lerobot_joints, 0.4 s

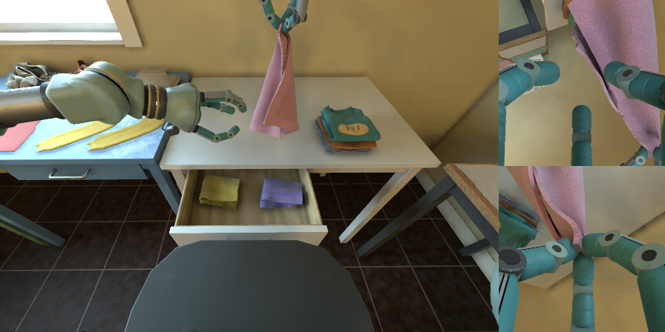R joints 128 16 -94 71 141 -112 71, 582 -67 1185, 40 3 -91, 85 36 39, 4, tips 0 -11 145, 12 1 144, -5 5 143. L joints 100 52 -94 124 93 -29 -64, 487 36 1027, 36 -83 -42, 90 43 -10, 42, tips 0 29 147, 25 -15 147, -25 -15 147. Torso joints 262. Base. Head 0 49. Camera 104 1 1294, 66 0 -75, 0 -100 0
{"right_j1.pos": 128.1, "right_j2.pos": 15.9, "right_j3.pos": -94.5, "right_j4.pos": 71.2, "right_j5.pos": 140.9, "right_j6.pos": -112.5, "right_j7.pos": 70.7, "right_grip.pos": 3, "right_thumb_x.pos": 0.0, "right_thumb_y.pos": -11.3, "right_thumb_z.pos": 144.9, "right_index_x.pos": 11.9, "right_index_y.pos": 0.9, "right_index_z.pos": 144.3, "right_middle_x.pos": -5.1, "right_middle_y.pos": 4.5, "right_middle_z.pos": 143.2, "left_j1.pos": 99.9, "left_j2.pos": 52.2, "left_j3.pos": -94.1, "left_j4.pos": 124.4, "left_j5.pos": 93.3, "left_j6.pos": -29.0, "left_j7.pos": -64.1, "left_grip.pos": 29, "left_thumb_x.pos": 0.0, "left_thumb_y.pos": 29.1, "left_thumb_z.pos": 146.6, "left_index_x.pos": 24.9, "left_index_y.pos": -14.6, "left_index_z.pos": 146.8, "left_middle_x.pos": -24.9, "left_middle_y.pos": -14.6, "left_middle_z.pos": 146.6, "t1.pos": 261.9, "forward.pos": 0.0, "left.pos": 0.0, "turn_left.pos": 0.0, "pan.pos": 0.1, "tilt.pos": 48.7}

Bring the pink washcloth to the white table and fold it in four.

{"right_j1.pos": 128.1, "right_j2.pos": 15.8, "right_j3.pos": -94.5, "right_j4.pos": 71.1, "right_j5.pos": 141.0, "right_j6.pos": -112.5, "right_j7.pos": 70.7, "right_grip.pos": 0, "right_thumb_x.pos": 0.0, "right_thumb_y.pos": -3.3, "right_thumb_z.pos": 140.6, "right_index_x.pos": -3.4, "right_index_y.pos": -2.3, "right_index_z.pos": 136.8, "right_middle_x.pos": 3.1, "right_middle_y.pos": -2.1, "right_middle_z.pos": 136.7, "left_j1.pos": 103.0, "left_j2.pos": 44.1, "left_j3.pos": -94.4, "left_j4.pos": 124.3, "left_j5.pos": 81.6, "left_j6.pos": -35.5, "left_j7.pos": -37.1, "left_grip.pos": 30, "left_thumb_x.pos": 0.0, "left_thumb_y.pos": 29.0, "left_thumb_z.pos": 146.8, "left_index_x.pos": 25.2, "left_index_y.pos": -14.8, "left_index_z.pos": 146.9, "left_middle_x.pos": -25.3, "left_middle_y.pos": -14.9, "left_middle_z.pos": 146.8, "t1.pos": 261.6, "forward.pos": 0.0, "left.pos": -0.1, "turn_left.pos": 0.0, "pan.pos": -0.1, "tilt.pos": 48.7}
